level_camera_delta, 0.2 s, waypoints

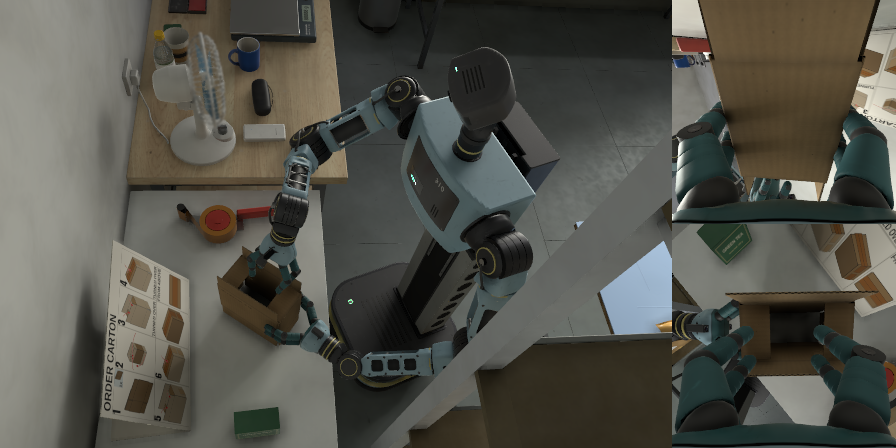R -35 1235 584, -19 94 -30, -85 -1 53, 62, tips 18 -39 131, 19 39 131, -19 40 131, -19 -41 131. L 6 1371 543, -80 -1 59, -59 0 -80, 107, tips 19 61 132, 19 -62 131, -19 -63 132, -19 62 132. Base. Camera 1489, 9 85 51, 99 -10 0

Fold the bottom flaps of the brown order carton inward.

R521492533501500499499t500500500i500500500m500500500r500501500 L500501500500500500485t500489503i500519504m500521505r500485504 B500500500
